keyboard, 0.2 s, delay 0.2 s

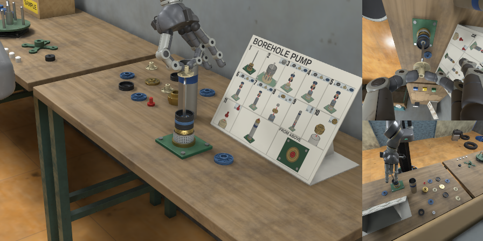R 26 569 1491, 24 91 -33, 78 2 62, 11, tips 0 -21 158, 30 96 176, 0 14 160, -30 96 176. Base. Camera 806, 1 44 90, 100 -2 0

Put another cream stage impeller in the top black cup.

> f13 x11
